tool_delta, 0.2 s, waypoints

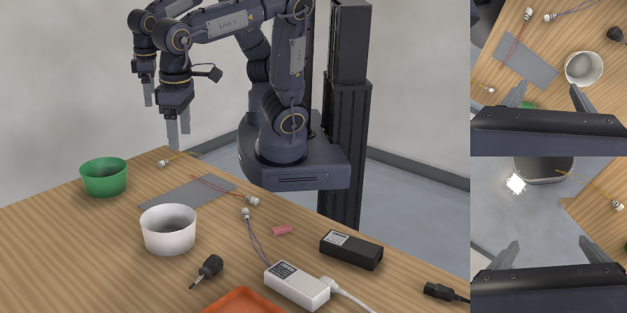R -271 533 1546, 0 100 0, 7 0 -100, 110. L -133 471 1088, 0 100 0, -20 0 -98, 78. Camera 1474, -1 43 90, 100 2 0

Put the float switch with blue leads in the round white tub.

R500500500500500500500 L573555531500500536480
